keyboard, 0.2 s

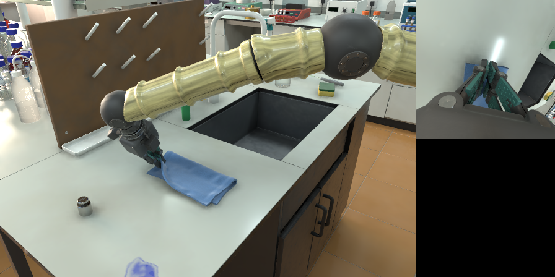R -161 492 789, 19 86 47, 50 -49 71, 3. Camera 1328, -1 48 88, 100 2 0

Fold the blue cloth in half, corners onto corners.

> z25
